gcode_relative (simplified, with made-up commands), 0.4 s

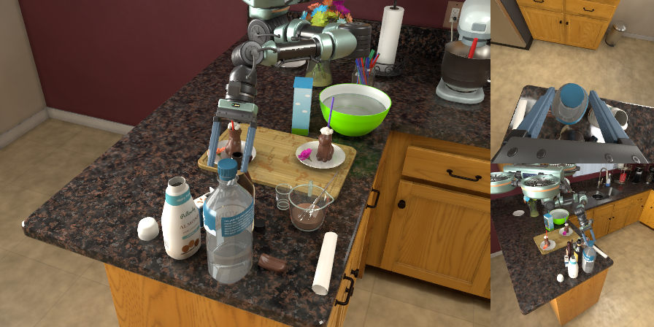R 488 -295 327, 48 -39 -79, -64 -77 0, 65. Camera 1292 -585 921, -76 31 -57, 38 92 0

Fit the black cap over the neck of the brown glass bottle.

G91 G1 X-19.8 Y41.0 Z15.2 A0.9 B1.1 C-1.9 S64.6
